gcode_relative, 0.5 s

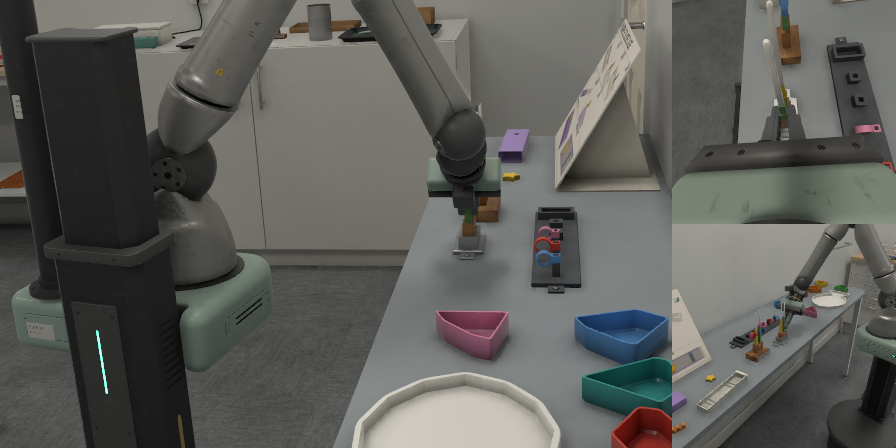R 373 -326 75, 68 17 -72, 23 -97 -1, 10. Base. Camera -1138 -810 582, 86 41 -31, 41 -91 -7

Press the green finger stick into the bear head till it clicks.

G91 G1 X-1.3 Y0.0 Z4.8 A0.0 B0.0 C0.0 S0.2
